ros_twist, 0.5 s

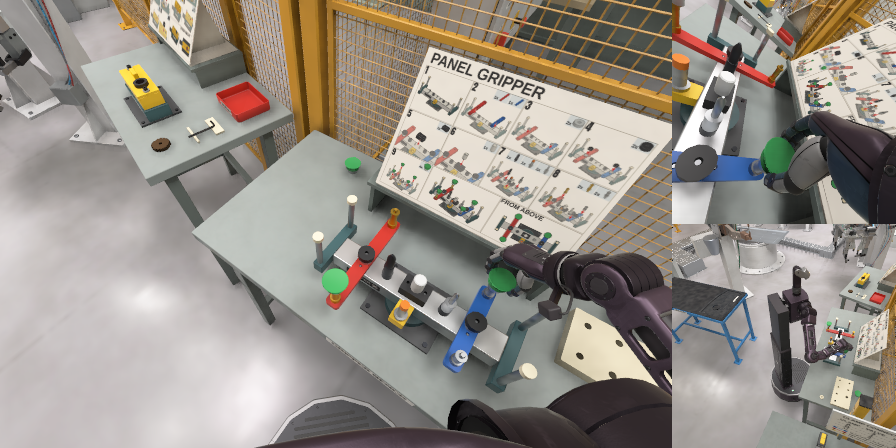R 328 -362 143, 0 0 -100, 97 26 -1, 37, tips 13 13 104, 20 63 105, 6 62 105, -8 36 47, -18 35 43. Base. Head -8 55. Camera 121 -14 690, 57 -8 -82, -14 -99 0

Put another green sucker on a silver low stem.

twist: {linear: {x: 0.001, y: -0.001, z: -0.009}, angular: {x: 0.00, y: 0.00, z: 0.00}}
gripper: {position: 0.022}
thumb: {thumb_x: 0.000, thumb_y: 0.000, thumb_z: 0.000}
index: {index_x: 0.000, index_y: 0.000, index_z: 0.000}
middle: {middle_x: 0.000, middle_y: 0.000, middle_z: 0.000}
ring: {ring_x: 0.000, ring_y: 0.000, ring_z: 0.000}
little: {little_x: 0.000, little_y: 0.000, little_z: 0.000}
cmd_vel: {linear: {x: 0.000, y: 0.000}, angular: {z: 0.000}}
head: {pan: 0.00, tilt: 0.00}
